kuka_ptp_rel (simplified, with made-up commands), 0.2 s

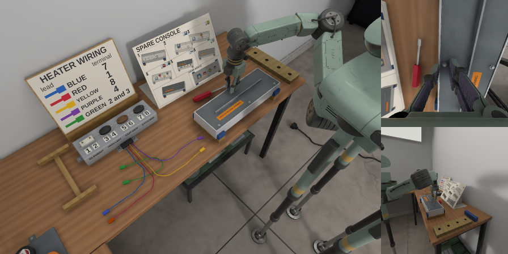R joints 45 112 -80 120 -66 87 154, 600 136 107, 0 0 -100, -97 -23 0, 22. Torso joints 618. Base. Camera -41 705 960, 51 -28 -81, -51 -86 -2

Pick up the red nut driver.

PTP_REL {A1 -1.86, A2 -0.02, A3 1.22, A4 -2.65, A5 0.59, A6 2.83, A7 0.98}
SET_torso({t1 1.4})
